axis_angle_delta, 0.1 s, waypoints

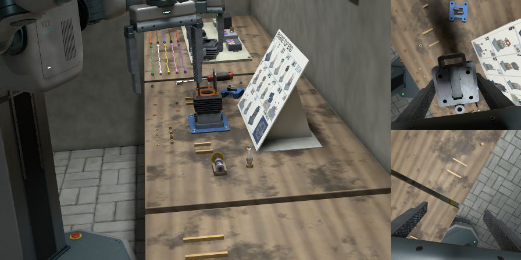R 732 -404 348, 0 0 -100, -64 -77 0, 128. L 483 305 233, 0 0 -100, 97 23 0, 87. Base. Camera 1372 -1529 734, -43 83 -36, 90 44 -6

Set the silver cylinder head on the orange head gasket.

right position: 0.0 -0.1 0.0; rotation: -0.06 -0.04 1.00 0.5
left position: 3.7 -8.7 -0.8; rotation: -0.01 -0.01 1.00 16.0; gripper: 7.7
